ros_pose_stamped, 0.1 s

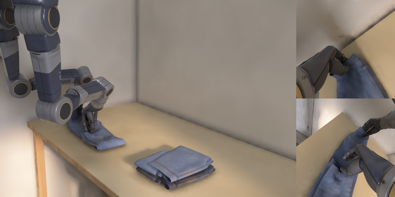R 386 90 36, 0 -3 -100, 0 100 -3, 27, tips 15 26 125, 21 68 125, 4 68 125, -13 68 122, -27 70 109. L 458 353 45, -1 0 -100, 1 -100 0, 1, tips 16 -34 125, 22 -51 126, 5 -50 127, -13 -47 122, -27 -49 109. Base. Camera -256 -1179 533, 59 77 -24, 80 -60 1
right_pose: {position: {x: 0.3858, y: 0.0897, z: 0.0357}, orientation: {x: 0.001, y: 1.000, z: -0.014, w: 0.001}}
right_gripper: {position: 0.0267}
right_thumb: {thumb_x: 0.0151, thumb_y: 0.0260, thumb_z: 0.1245}
right_index: {index_x: 0.0211, index_y: 0.0676, index_z: 0.1251}
right_middle: {middle_x: 0.0044, middle_y: 0.0678, middle_z: 0.1253}
right_ring: {ring_x: -0.0130, ring_y: 0.0678, ring_z: 0.1220}
right_little: {little_x: -0.0275, little_y: 0.0699, little_z: 0.1090}
left_pose: {position: {x: 0.4583, y: 0.3532, z: 0.0452}, orientation: {x: 1.000, y: 0.003, z: -0.004, w: 0.001}}
left_gripper: {position: 0.0007}
left_thumb: {thumb_x: 0.0164, thumb_y: -0.0344, thumb_z: 0.1245}
left_index: {index_x: 0.0223, index_y: -0.0505, index_z: 0.1258}
left_middle: {middle_x: 0.0052, middle_y: -0.0497, middle_z: 0.1266}
left_ring: {ring_x: -0.0130, ring_y: -0.0473, ring_z: 0.1215}
left_little: {little_x: -0.0271, little_y: -0.0491, little_z: 0.1093}
base: {forward: 0.0000, left: 0.0000, turn_left: 0.000}

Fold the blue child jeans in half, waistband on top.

right_pose: {position: {x: 0.3855, y: 0.1076, z: 0.0356}, orientation: {x: 0.000, y: 1.000, z: 0.016, w: -0.001}}
right_gripper: {position: 0.0265}
right_thumb: {thumb_x: 0.0149, thumb_y: 0.0256, thumb_z: 0.1243}
right_index: {index_x: 0.0211, index_y: 0.0680, index_z: 0.1251}
right_middle: {middle_x: 0.0039, middle_y: 0.0686, middle_z: 0.1255}
right_ring: {ring_x: -0.0127, ring_y: 0.0674, ring_z: 0.1217}
right_little: {little_x: -0.0274, little_y: 0.0702, little_z: 0.1094}
left_pose: {position: {x: 0.4584, y: 0.3535, z: 0.0452}, orientation: {x: 1.000, y: 0.003, z: -0.004, w: 0.001}}
left_gripper: {position: 0.0000}
left_thumb: {thumb_x: 0.0193, thumb_y: -0.0698, thumb_z: 0.1067}
left_index: {index_x: 0.0188, index_y: -0.0291, index_z: 0.1153}
left_middle: {middle_x: 0.0054, middle_y: -0.0375, middle_z: 0.1191}
left_ring: {ring_x: -0.0128, ring_y: -0.0467, ring_z: 0.1212}
left_little: {little_x: -0.0270, little_y: -0.0491, little_z: 0.1093}
